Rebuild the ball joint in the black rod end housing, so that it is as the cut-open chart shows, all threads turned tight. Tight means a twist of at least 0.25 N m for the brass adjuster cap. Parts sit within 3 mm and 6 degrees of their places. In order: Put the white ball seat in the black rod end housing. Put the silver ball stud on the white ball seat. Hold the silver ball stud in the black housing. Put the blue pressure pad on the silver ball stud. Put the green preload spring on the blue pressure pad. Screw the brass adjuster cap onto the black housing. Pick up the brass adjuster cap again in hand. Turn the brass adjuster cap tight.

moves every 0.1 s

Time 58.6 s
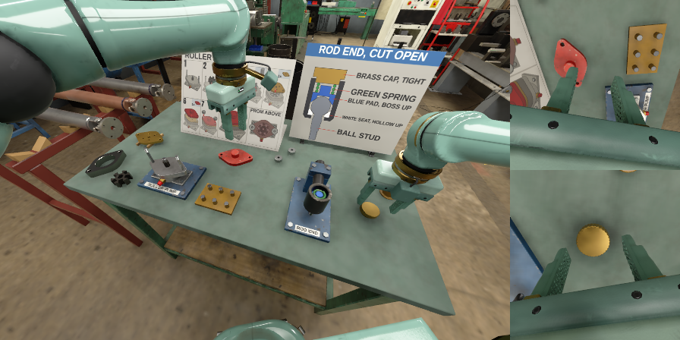C547 R579597307500600500594500465066e634531261 L489567344500600500442500419043e438513293

R500500499
R500499499500500500500
hold
R499500500
R498506501
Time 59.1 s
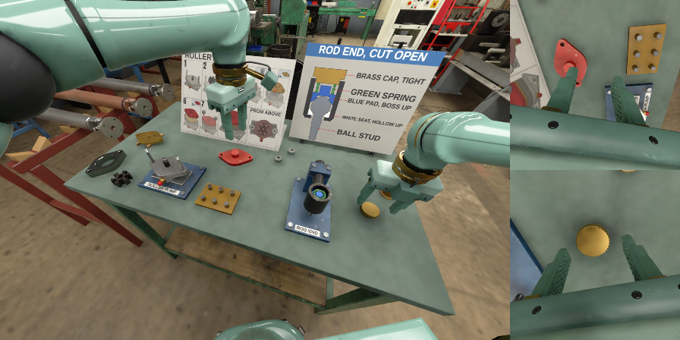C547 R579597306500600500594500465066e634531261 L489567344500600500442500419043e438513293

R498512501
R498515500
R499514500e500505504
R500509500
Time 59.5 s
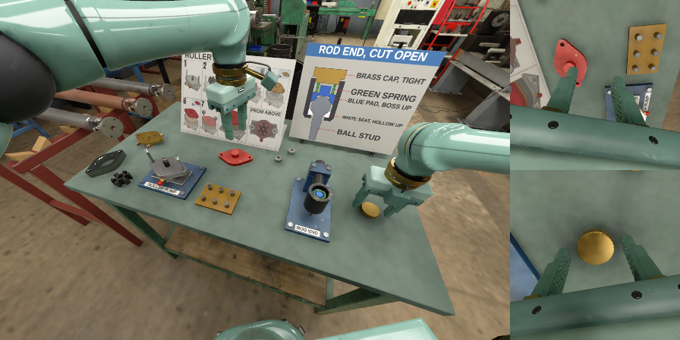C547 R578603307500600500593500465066e633531264 L490566344500600500442500419043e438512293

hold
hold
hold
R500499499500500500466
